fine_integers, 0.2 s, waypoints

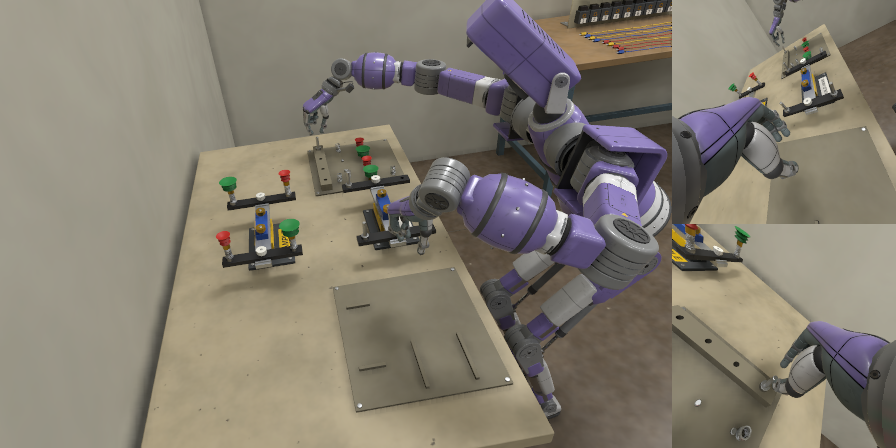R 638 -533 99, 7 2 -100, 98 18 7, 11, tips 15 28 125, 15 65 125, 7 44 74, -10 40 66. L 506 247 196, 0 1 -100, -38 93 0, 42, tips 15 -18 124, 24 -75 126, 6 -75 125, -10 -40 66. Base. Camera 706 982 825, -5 -80 -60, -99 13 -9
63760,-53300,9907,19890,23770,970,1100,1481,2843,12458,1528,6520,12549,662,4365,7408,-990,4023,6588,50623,24690,19593,-6019,30796,71,4178,1521,-1843,12435,2418,-7529,12560,616,-7513,12534,-992,-4009,6567,0,0,0

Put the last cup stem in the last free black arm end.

63760,-53468,9821,19890,23705,896,1103,1493,2910,12464,1491,6405,12544,666,4318,7369,-988,4033,6546,50610,24697,19600,-6016,30801,63,4159,1513,-1863,12433,2420,-7518,12560,612,-7488,12537,-994,-3994,6568,-17,10,3
